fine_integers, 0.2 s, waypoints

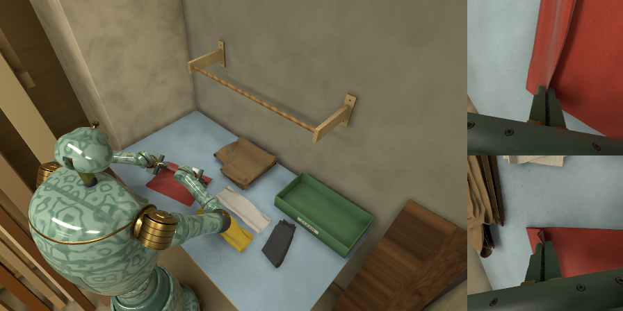R 527 -67 33, 57 -1 -82, -82 0 -57, 2. L 524 176 33, 57 1 -82, -82 1 -57, 3. Base. Camera -227 -674 1158, 62 34 -70, 46 -89 -2
52666,-6735,3262,-18768,18788,-6012,242,52356,17618,3250,-18668,18683,-5737,254,0,0,0

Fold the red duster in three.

51296,-6643,2374,-18777,18793,-6012,189,50993,17630,2389,-18661,18680,-5751,290,-5,2,2
